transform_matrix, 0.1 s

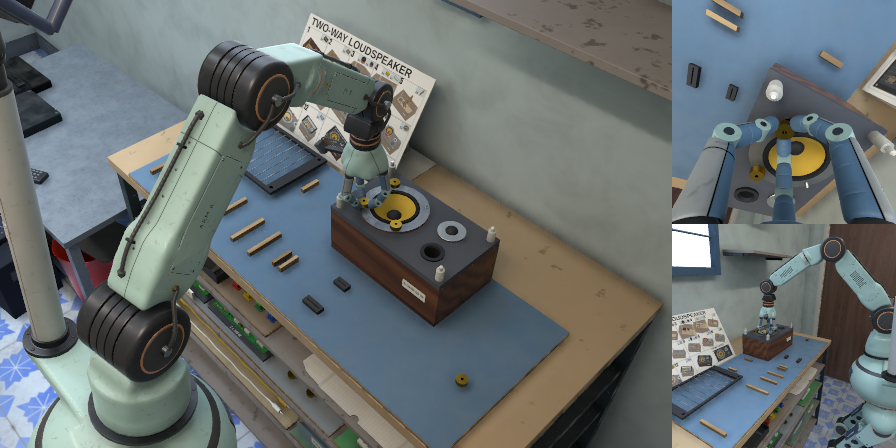R 535 93 154, 1 0 -100, 100 -6 1, 17, tips 0 -15 146, 14 8 146, -15 8 146. Base. Camera -233 -644 1115, 49 52 -70, 73 -68 0
matrix: 0.060 0.998 0.009 0.535 0.998 -0.060 0.001 0.093 0.002 0.009 -1.000 0.154; gripper: 0.017; thumb: 0.000 -0.015 0.146; index: 0.014 0.008 0.146; middle: -0.015 0.008 0.146
base: 0.000 0.000 0.000

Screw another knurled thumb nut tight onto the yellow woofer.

matrix: 0.550 0.835 0.003 0.535 0.835 -0.550 0.004 0.093 0.005 0.000 -1.000 0.154; gripper: 0.002; thumb: 0.000 -0.007 0.142; index: 0.001 0.004 0.140; middle: -0.003 0.001 0.140
